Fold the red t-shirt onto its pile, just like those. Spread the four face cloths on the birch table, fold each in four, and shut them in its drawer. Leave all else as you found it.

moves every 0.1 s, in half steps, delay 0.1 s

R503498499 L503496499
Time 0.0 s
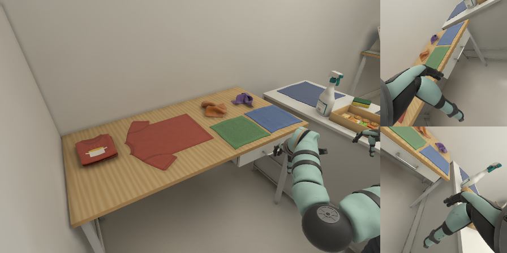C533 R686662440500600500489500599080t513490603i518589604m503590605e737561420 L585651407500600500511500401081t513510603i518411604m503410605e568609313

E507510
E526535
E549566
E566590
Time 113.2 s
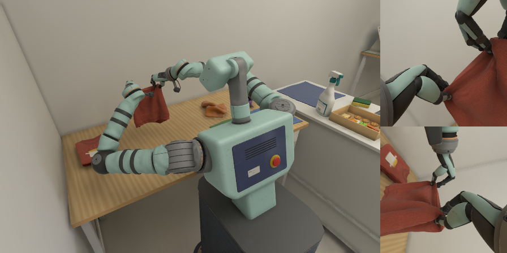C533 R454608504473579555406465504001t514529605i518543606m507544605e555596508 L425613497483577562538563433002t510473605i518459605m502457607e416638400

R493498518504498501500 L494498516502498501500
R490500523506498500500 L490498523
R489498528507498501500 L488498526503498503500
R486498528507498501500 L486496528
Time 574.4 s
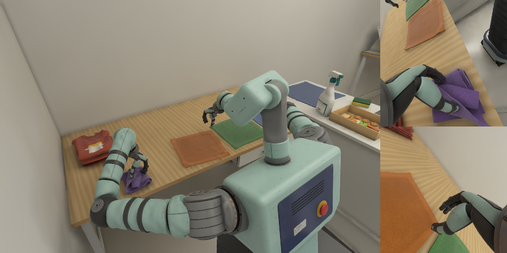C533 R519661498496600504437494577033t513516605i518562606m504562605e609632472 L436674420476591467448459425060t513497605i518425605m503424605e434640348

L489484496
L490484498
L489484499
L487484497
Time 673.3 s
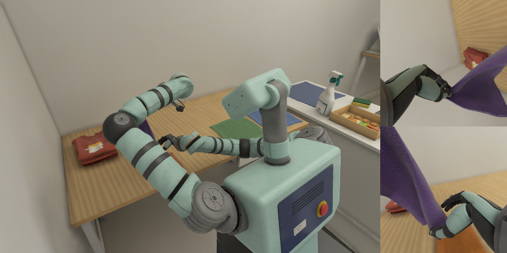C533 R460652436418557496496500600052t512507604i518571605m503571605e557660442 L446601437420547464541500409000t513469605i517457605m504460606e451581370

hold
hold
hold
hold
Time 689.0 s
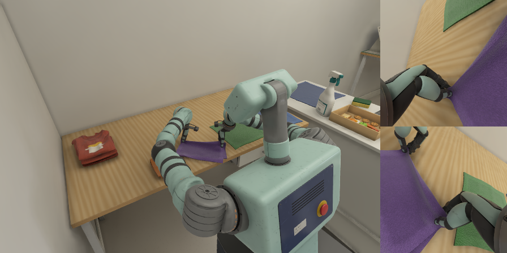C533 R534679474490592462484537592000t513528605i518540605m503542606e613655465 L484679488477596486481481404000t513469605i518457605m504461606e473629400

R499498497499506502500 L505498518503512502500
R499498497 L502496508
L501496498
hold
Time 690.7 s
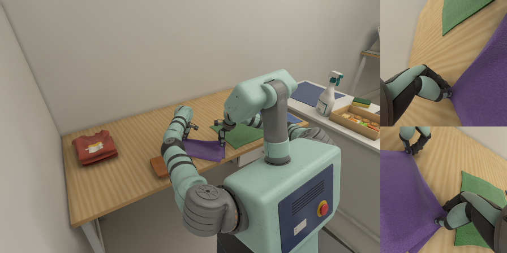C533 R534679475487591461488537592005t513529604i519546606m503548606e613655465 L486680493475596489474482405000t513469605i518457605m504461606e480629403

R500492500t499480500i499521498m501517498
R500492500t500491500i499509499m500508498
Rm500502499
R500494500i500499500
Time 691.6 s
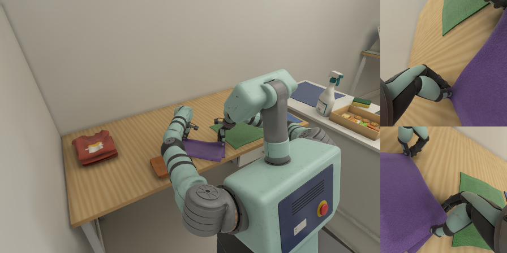C533 R534678476487591461488537592045t513511605i518568605m504568605e613653465 L486680493475596489474482405000t513469605i518457605m504461606e480629403

hold
R499490497506504499500
R499486497510508499500
R499482494511510498500
R499478494513512499500
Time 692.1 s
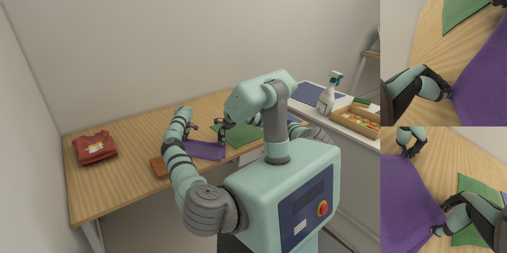C533 R534677476486593465491534594045t513511605i518568605m504568605e613652466 L486680493475596489474482405000t513469605i518457605m504461606e480629403

R498478496513512499500
R498478496514512497500
R501482496512512496500
R501484496508510498500e488490504
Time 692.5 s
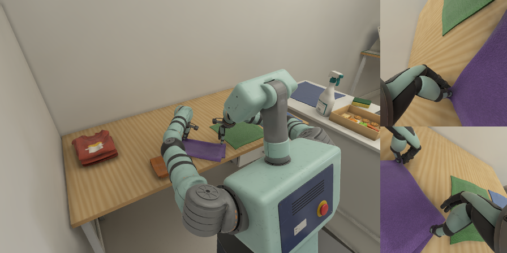C533 R534673476485596476500524597045t513511605i518568605m504568605e612647468 L486680493475596489474482405000t513469605i518457605m504461606e480629403

R499488497
hold
R499496497501500498500
hold
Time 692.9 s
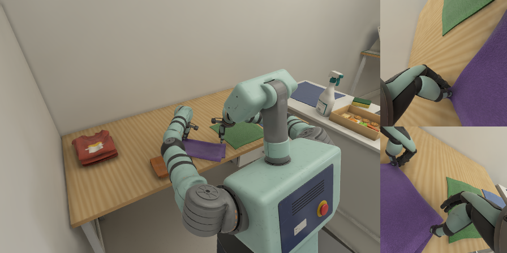C533 R534671476485597480505521598045t513511605i518568605m504568605e611645469 L486680493475596489474482405000t513469605i518457605m504461606e480629403

hold
hold
hold
R497494493500494500500t500505500i500495500m500495500
R495494489503488499500
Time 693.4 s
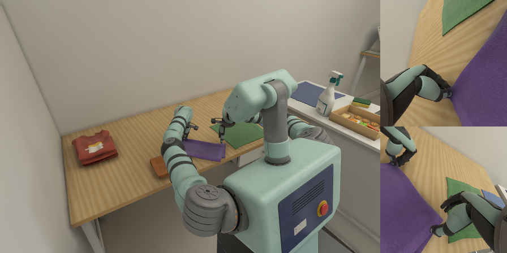C533 R534671476486597480504520598044t513511605i518568605m504568605e610644469 L486680493475596489474482405000t513469605i518457605m504461606e480629403

R494492487503486499500t500505500i500495500m500495500
R494492484503484499500t500503499i500498500m500499500
R494492484504482498500t501514497i500491499m500496499
R494492484504480498500t500503499i500498500m500499500
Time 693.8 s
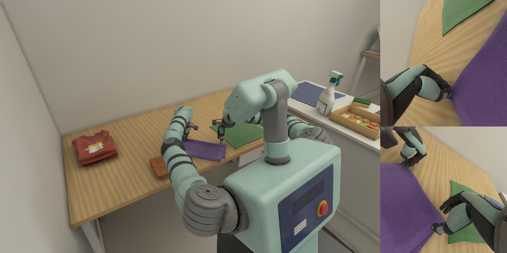C533 R532670474489598481493518598034t513516604i518562605m504563605e610645469 L486680493475596489474482405000t513469605i518457605m504461606e480629403

R494492484504480498500t500512498i500492499m500495499
R492492483504478498500t499494502i500504501m500501501
R492492483506478499500t499495501e491524492
R493494481504476501500m500502501
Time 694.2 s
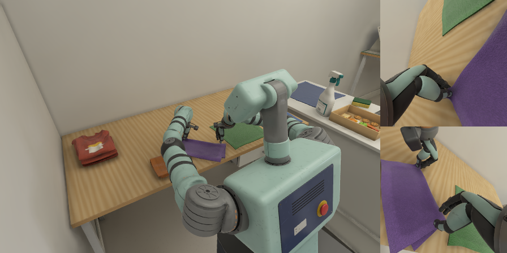C533 R531669470494598483475515596027t513521604i518560605m504561605e609648468 L486680493475596489474482405000t513469605i518457605m504461606e480629403

R492494480504476498500i500502500
R492494480506476499500
R492494480504474501500
R492494480504472501500
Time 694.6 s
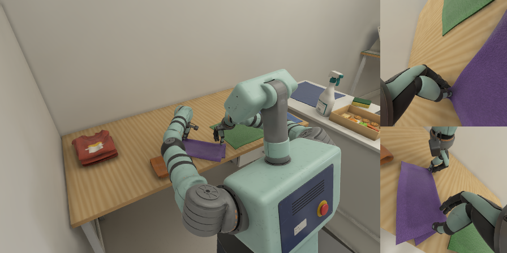C533 R530669467497599485459512590031t512518604i518562605m504562605e608651467 L486680493475596489474482405000t513469605i518457605m504461606e480629403

R492494480506472499500e491526489
R492494480506474499500e489526488
R491496482504474501500e492524490
R492496480506472502500e495524489
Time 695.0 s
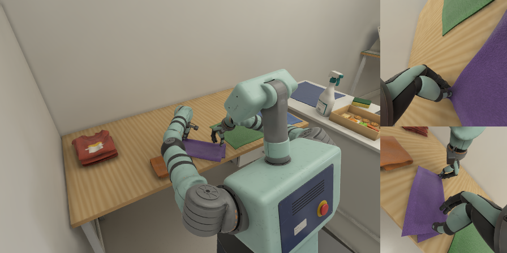C533 R528668463500599489441509580031t512518604i518562605m504562605e607655465 L486680493475596489474482405000t513469605i518457605m504461606e480629403

R492496480506472502500e493522488
R493496481504474501500e493522488
R493496481504474501500
R492496480506472502500
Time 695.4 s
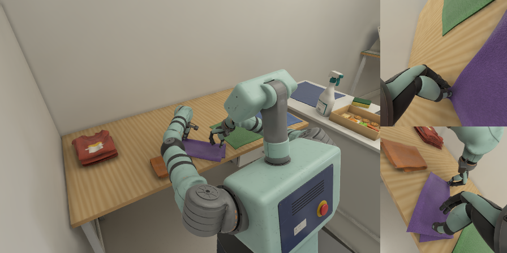C533 R526668460501600493425505566031t512518604i518562605m504562605e606660463 L486680493475596489474482405000t513469605i518457605m504461606e480629403

R492498480505472503500
R493502481503472502500
R491504482506470502500
R491508482505470503500
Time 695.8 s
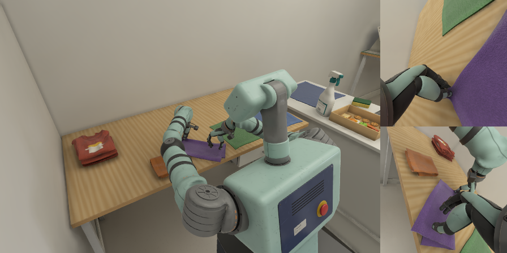C533 R524669456500600497412502548031t512518604i518562605m504562605e605664460 L486680493475596489474482405000t513469605i518457605m504461606e480629403

R492512483503474502500e498530477
R494514484503478502500e498528477
R496514488503482502500e501524481
R498516492502488501500
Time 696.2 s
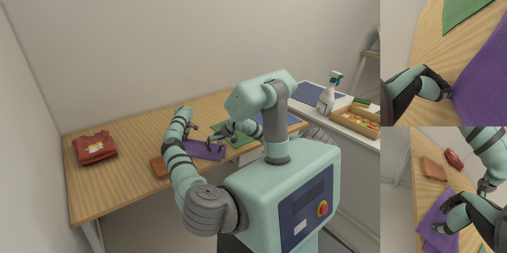C533 R523672453499600500405499530031t512518604i518562605m504562605e605669456 L486680493475596489474482405000t513469605i518457605m504461606e480629403

R499518494
R499522497
R499526497
R499526497
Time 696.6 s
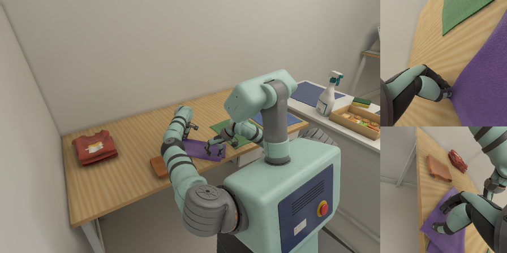C533 R522678453498600500404498527031t512518604i518562605m504562605e607674452 L486680493475596489474482405000t513469605i518457605m504461606e480629403

R499514497
hold
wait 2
R501498498
R501500498
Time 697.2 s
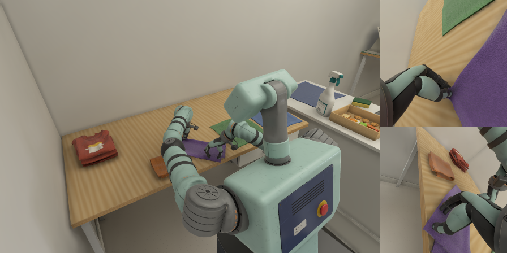C533 R522680453498600500404498527031t512518604i518562605m504562605e608676451 L486680493475596489474482405000t513469605i518457605m504461606e480629403

R499502497
R499502497
R499500497
R499500497
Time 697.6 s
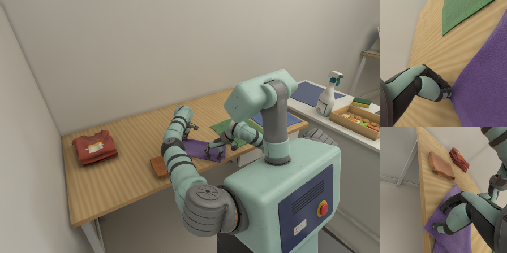C533 R522681453498600500404498527031t512518604i518562605m504562605e608676450 L486680493475596489474482405000t513469605i518457605m504461606e480629403

R499502497
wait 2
Rt500503500i500497500m500497500
R499500497t500505500i500495500m500495500
Ri500495500
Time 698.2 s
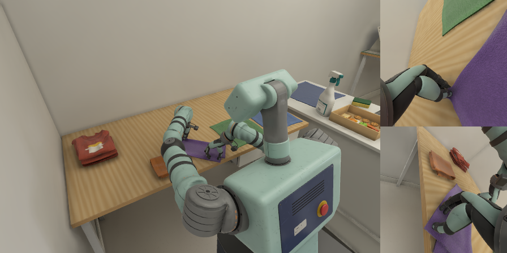C533 R522682453498600500404498527029t512519604i518561605m504561605e608677450 L486680493475596489474482405000t513469605i518457605m504461606e480629403

Rt500504500i500495500m500495500
R501500498t500504500i500494500m500495500
R501502498m500495500
Rt500504500i500494500m500495500
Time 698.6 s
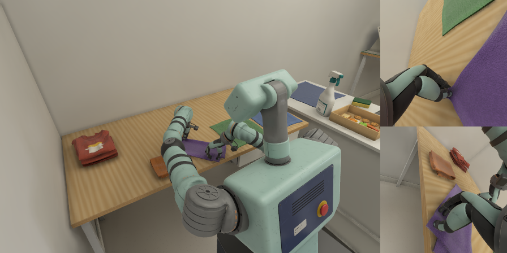C533 R522682453498600500404498527019t512523604i518554606m504555605e608677450 L486680493475596489474482405000t513469605i518457605m504461606e480629403

Rt500504500i500494500m500495500
Rt500504500i500494499
Rt500504500i500493499m500495500
Rt500504500i500493499m500495500
